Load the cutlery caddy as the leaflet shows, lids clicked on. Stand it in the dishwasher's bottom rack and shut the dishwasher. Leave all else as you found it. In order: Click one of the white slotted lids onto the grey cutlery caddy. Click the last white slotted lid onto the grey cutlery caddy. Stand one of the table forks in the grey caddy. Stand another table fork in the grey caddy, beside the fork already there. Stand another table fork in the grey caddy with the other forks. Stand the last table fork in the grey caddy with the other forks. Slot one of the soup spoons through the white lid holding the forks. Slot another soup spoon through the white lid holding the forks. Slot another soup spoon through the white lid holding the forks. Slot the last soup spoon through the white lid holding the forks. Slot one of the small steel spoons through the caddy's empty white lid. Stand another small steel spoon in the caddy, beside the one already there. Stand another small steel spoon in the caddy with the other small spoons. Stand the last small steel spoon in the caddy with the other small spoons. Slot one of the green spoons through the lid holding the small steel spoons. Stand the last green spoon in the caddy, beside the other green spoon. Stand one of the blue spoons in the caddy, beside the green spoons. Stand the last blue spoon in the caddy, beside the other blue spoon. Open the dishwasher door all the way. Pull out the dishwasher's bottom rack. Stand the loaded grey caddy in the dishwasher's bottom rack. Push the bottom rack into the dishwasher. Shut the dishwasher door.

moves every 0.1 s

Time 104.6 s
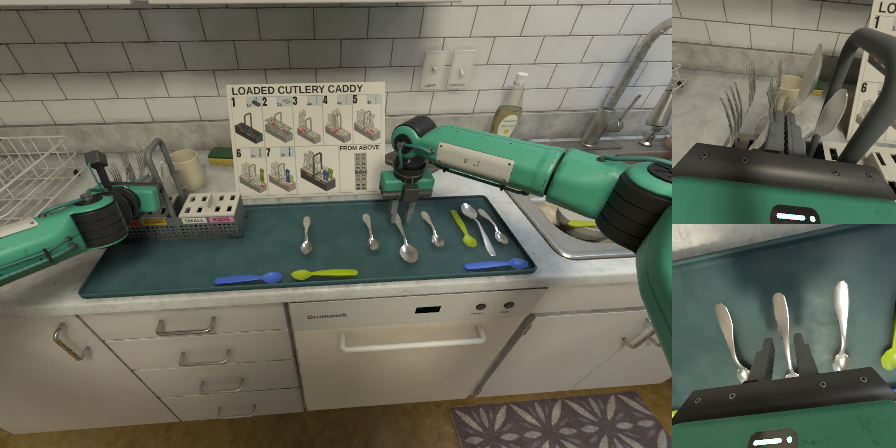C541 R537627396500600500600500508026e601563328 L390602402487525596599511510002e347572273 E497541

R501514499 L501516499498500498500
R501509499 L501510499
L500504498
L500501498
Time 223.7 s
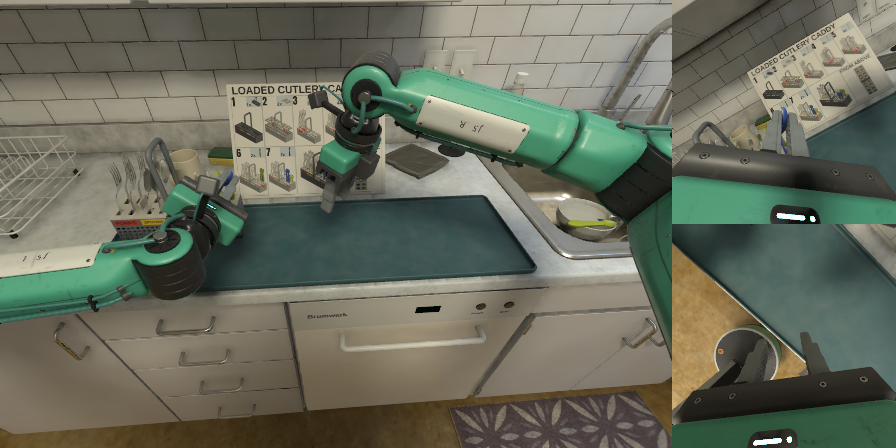C541 R499589363474596509556507583042e597552330 L448579373505506600581558492007e357570290 E497541

R530514478502499512500 L477491509491489475500
R529512480502500513500 L476493518492489475500
R530510481502502513500 L474496528493489476500
R530510483502504513500 L473500538493490477500
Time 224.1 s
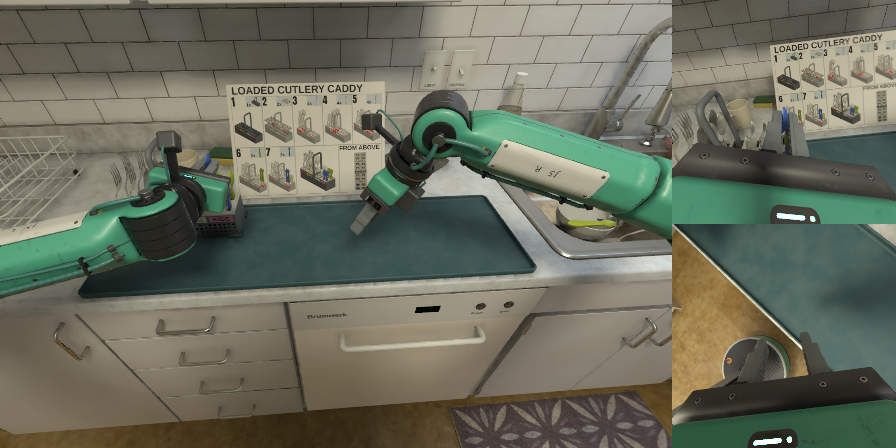C541 R512594355457589513555515582042e618562319 L437577383494518598597524502007e356571289 E497541

R530508485502505512500 L476503540494492481500
R531507487502506512500 L484507533496495489500
R533505490502507512500 L493510522498498496500
R535505493503509512500 L499511510
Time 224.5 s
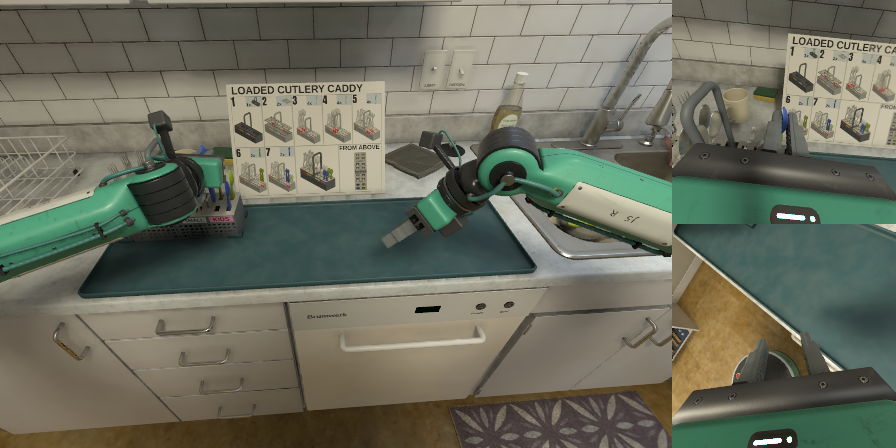C541 R525597350443580521560522577042e637569301 L431581396490525596599510507007e358573291 E497541

R536504496503510512500 L501509501
R537503500503512512500 L500505498501500500500
R534499505504512512500
R522492511506510513500
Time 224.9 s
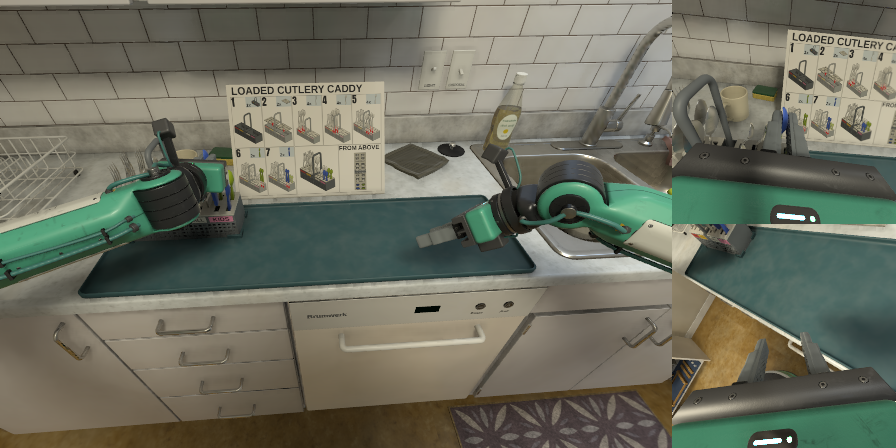C541 R540597352435567536567530568042e650570281 L431583396491524597599509507007e358575292 E497541

R509488512506507513500
R502491508504504508500
hold
hold
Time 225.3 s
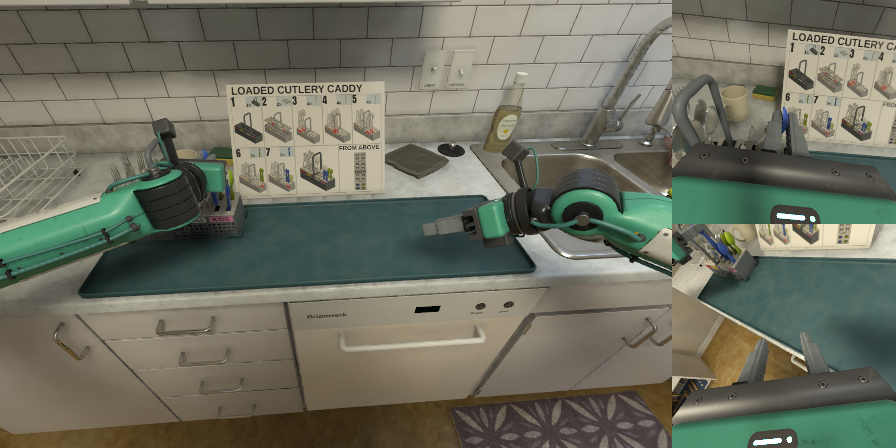C541 R541595355430558542568533566042e653570275 L431583396490524597599509507007e359575291 E497541

hold
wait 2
R498499499e499498503 L498499499
Re498498504
R498499498
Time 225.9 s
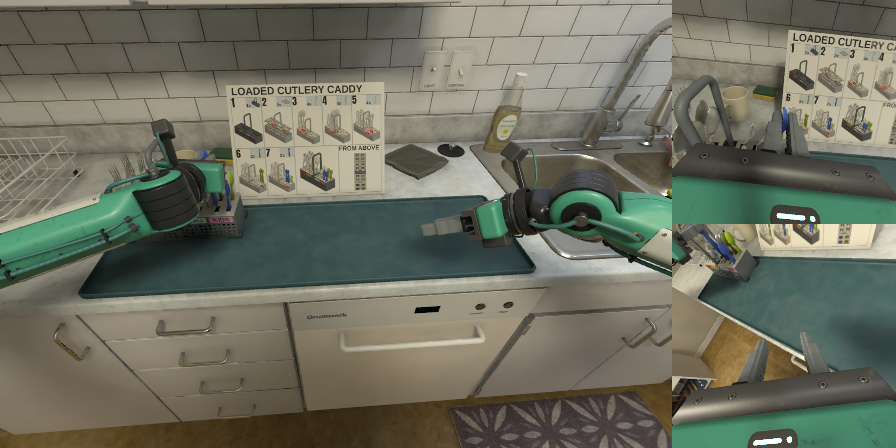C541 R541595355431559542568533566042e652570275 L431583396490524597599509507007e358575291 E497541

R499500498
hold
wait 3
L499500499499500500500
L499501499
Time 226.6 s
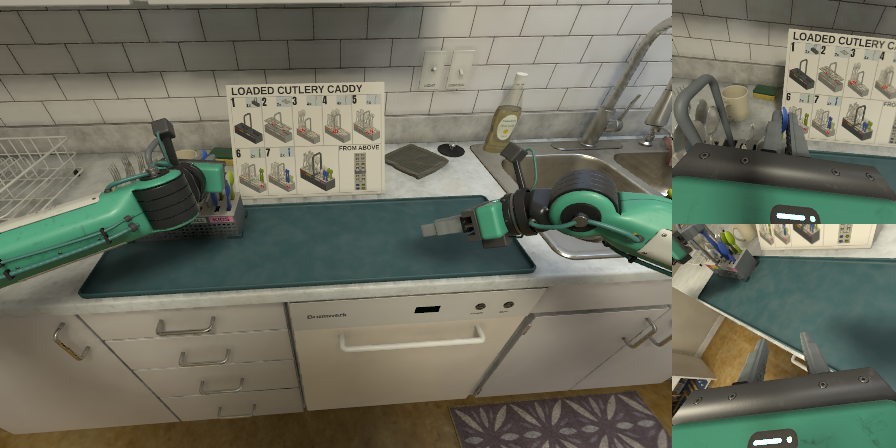C541 R541595355431559542568533566042e652570275 L431584396490525596599510507007e358575291 E497541

L500504498
L500508498
L500508499
L499505499
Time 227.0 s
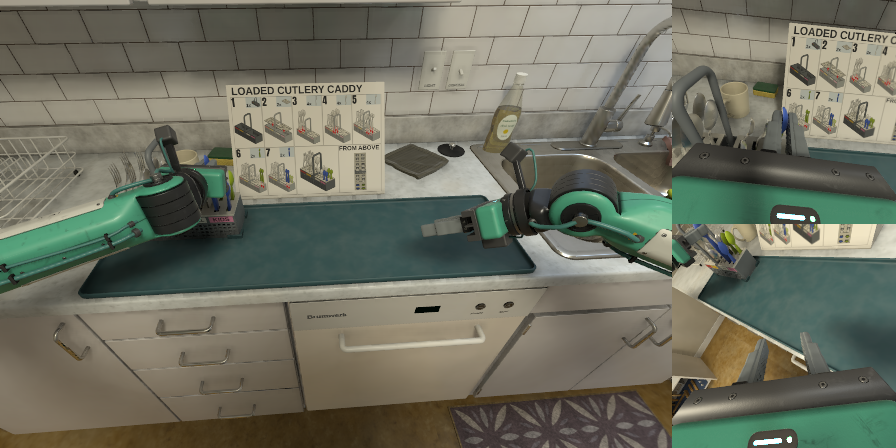C541 R541595355431559542568533566042e652570275 L431587396490525596599510507007e358576291 E497541

L500502499
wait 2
L499499499
hold
L499502499
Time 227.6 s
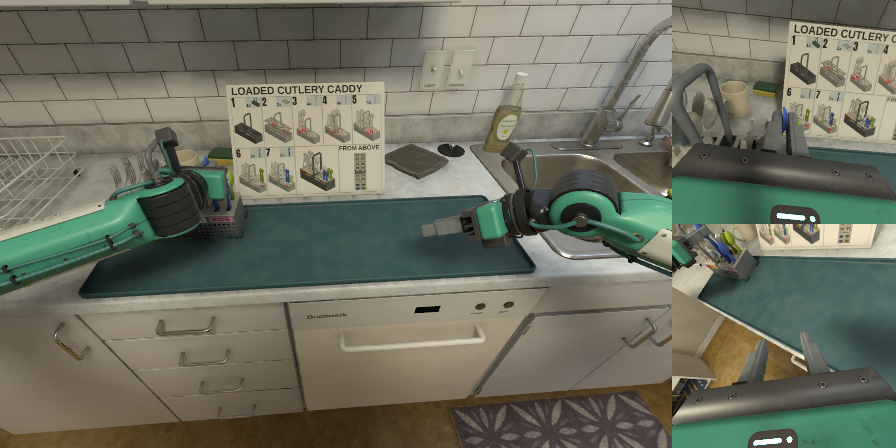C541 R541595355431559542568533566042e652570275 L431587396490525596599510507007e358576291 E497541

L499507498
L499514498500500499500
L499519499
L499522499501500499500
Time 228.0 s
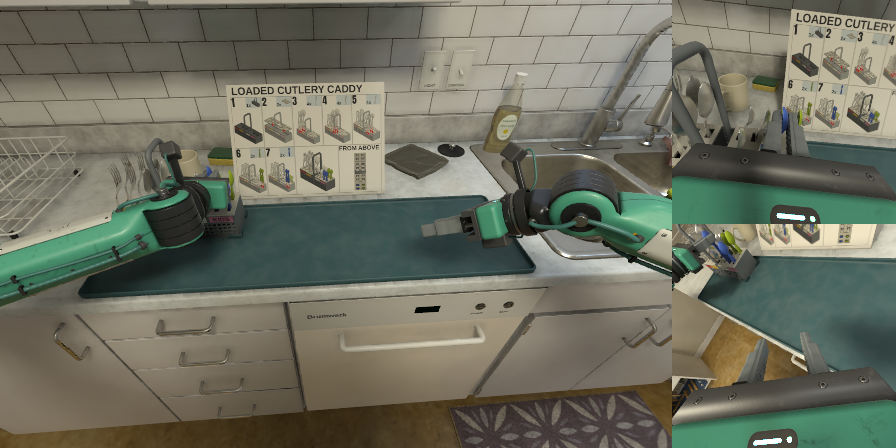C541 R541595355431559542568533566042e652570275 L430594396491525596599509507007e358579290 E497541

L499522499
L499518498501500499500
L499513498
L499507499
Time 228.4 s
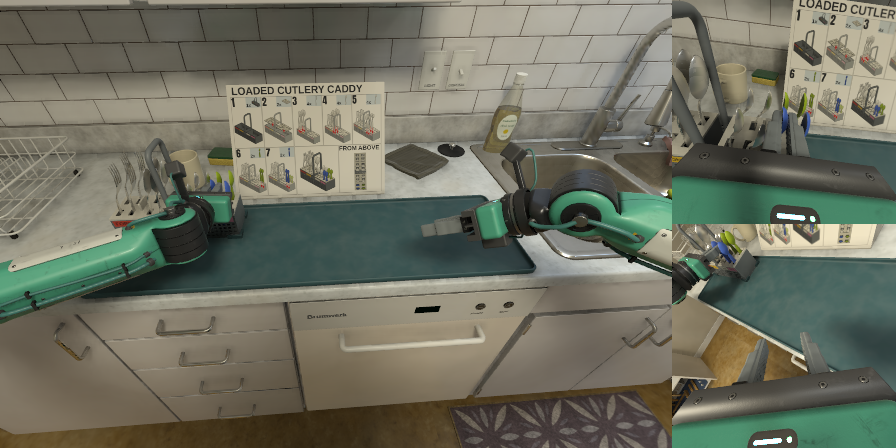C541 R541595355431559542568533566042e652570275 L430602395491524597599507507007e359583289 E497541

L500502499500500500510
hold
hold
L500499499
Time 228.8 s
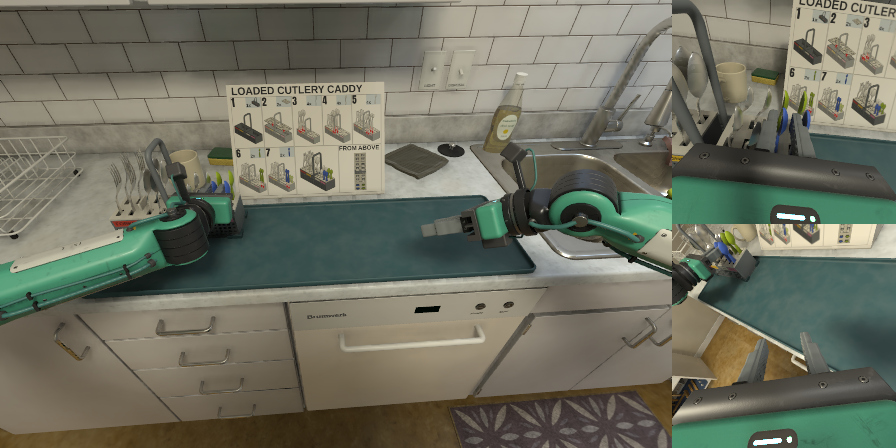C541 R541595355431558542568533566042e652570275 L430602395491524597599508507017e359584289 E497541

L501499499
hold
hold
R495486504504500506500 L500497494e499496500
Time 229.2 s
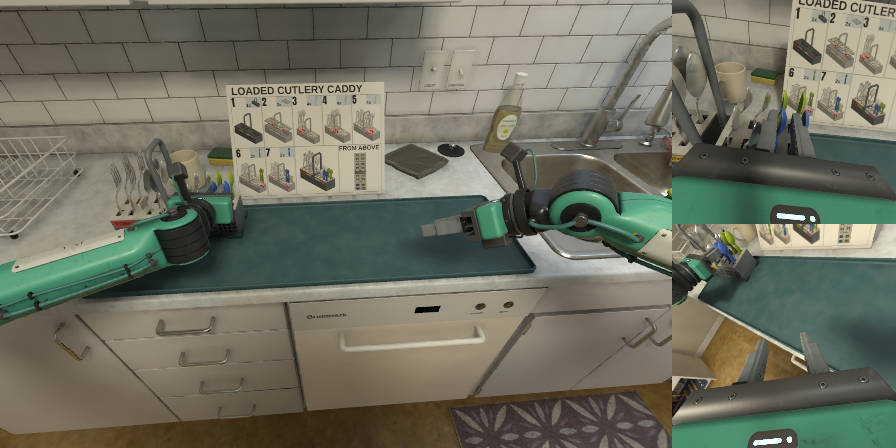C541 R540594355430558542567533566042e652570275 L431602395491524597599508507017e359584289 E497541

R489471510510501514500 L501495487
R485454513515502522500 L502490474
R484441513519503528500 L501488461
R489433511520503530500 L489494453
